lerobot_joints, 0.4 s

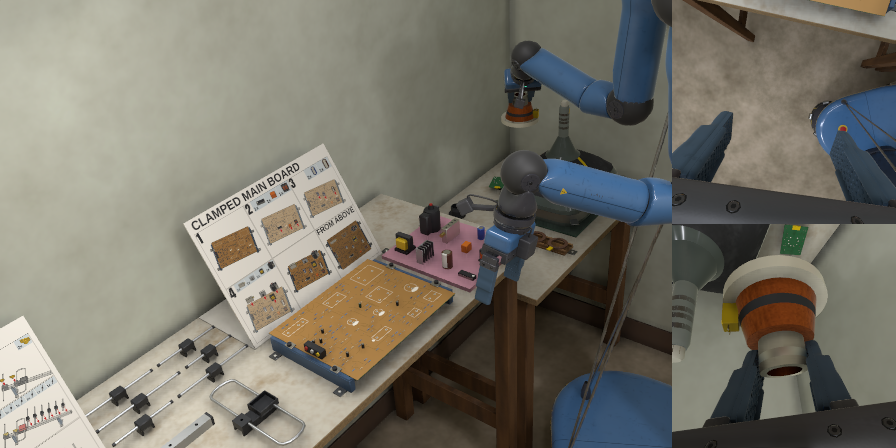R joints 45 -3 107 -26 -71 40, 331 -600 356, 7 -66 -75, 99 10 0, 41. L joints 17 -14 129 0 -103 135, 363 302 366, 19 6 -98, -46 -88 -14, 94. Torso joints 802. Base. Camera 321 1402 1174, 25 -82 -51, -97 -21 -12
{"right_j1.pos": 45.4, "right_j2.pos": -3.2, "right_j3.pos": 107.5, "right_j4.pos": -25.6, "right_j5.pos": -71.4, "right_j6.pos": 39.7, "right_grip.pos": 44, "left_j1.pos": 17.3, "left_j2.pos": -14.2, "left_j3.pos": 129.0, "left_j4.pos": 0.3, "left_j5.pos": -103.2, "left_j6.pos": 134.8, "left_grip.pos": 100, "t1.pos": 801.6, "forward.pos": 0.0, "left.pos": 0.0, "turn_left.pos": 0.0}

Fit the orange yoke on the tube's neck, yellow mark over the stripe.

{"right_j1.pos": 44.2, "right_j2.pos": 3.2, "right_j3.pos": 104.9, "right_j4.pos": -33.8, "right_j5.pos": -83.6, "right_j6.pos": 53.6, "right_grip.pos": 33, "left_j1.pos": 17.5, "left_j2.pos": -14.2, "left_j3.pos": 129.0, "left_j4.pos": 0.4, "left_j5.pos": -103.2, "left_j6.pos": 134.7, "left_grip.pos": 100, "t1.pos": 801.7, "forward.pos": 0.0, "left.pos": 0.0, "turn_left.pos": 0.0}
